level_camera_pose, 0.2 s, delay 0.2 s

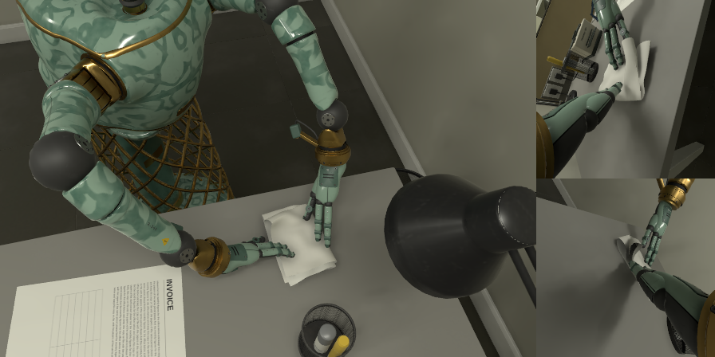R -36 768 288, 8 99 -14, 92 -2 40, 25, tips 47 87 63, 23 122 80, 4 128 84. L 129 753 431, 24 97 9, 18 -14 97, 26, tips 47 -87 62, 23 -121 80, 4 -130 84. Camera 1505, 0 84 55, 100 0 0
R491692322508599486592498540025t500500500i500500500m500500500 L532688358524597509518486597026t500500500i500500500m500500500

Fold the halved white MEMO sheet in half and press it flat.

R490692322506599485592500540022t499500500i500499501m502495506 L532693359524597509518486597014t500501500i500502501m500503503
